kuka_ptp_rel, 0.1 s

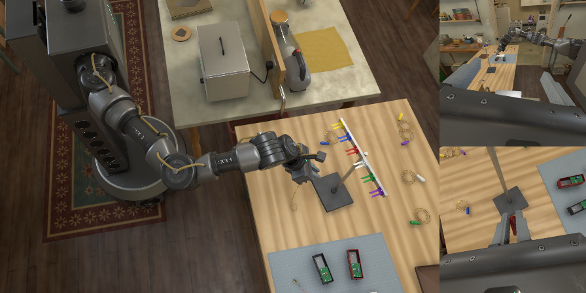R joints 80 65 -60 69 -68 -23 -85, 662 -639 234, 61 -19 -77, -24 -97 6, 12. L joints 80 49 -33 118 -47 30 -93, 454 121 540, 3 -99 -11, -96 0 -28, 110. Torso joints 720. Base. Camera 291 -953 1263, 9 42 -90, 97 -25 -2

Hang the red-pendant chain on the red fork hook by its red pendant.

R: PTP_REL {A1 0.82, A2 1.33, A3 1.31, A4 2.18, A5 0.50, A6 0.80, A7 -0.36}
R: GRIP(0.1)
